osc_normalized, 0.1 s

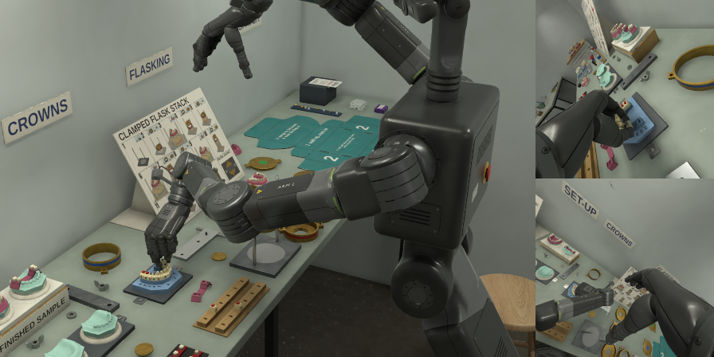R 431 73 511, 0 0 -100, 100 0 0, 96, tips 15 -12 123, 21 106 124, 4 106 125, -13 107 122, -28 104 102. L 563 145 54, -6 6 -100, -18 -98 -4, 3, tips 16 -34 124, 16 -59 125, 7 -45 63, -10 -43 56, -22 -42 51. Base. Camera -288 1313 944, 40 -81 -43, -90 -44 0

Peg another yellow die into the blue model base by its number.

[0.000, 0.000, 0.000, 0.000, 0.000, 0.000, -1.00, 0.000, 0.000, 0.000, 0.000, 0.000, 0.000, 0.000, 0.000, 0.000, 0.000, 0.000, 0.000, 0.000, 0.000, 0.000, 0.001, 0.000, -0.004, 0.000, 0.000, 0.000, 0.99, 0.000, 0.000, 0.000, 0.000, 0.000, 0.000, 0.000, 0.000, 0.000, 0.000, 0.000, 0.000, 0.000, 0.000, 0.000, 0.000, 0.000, 0.000]
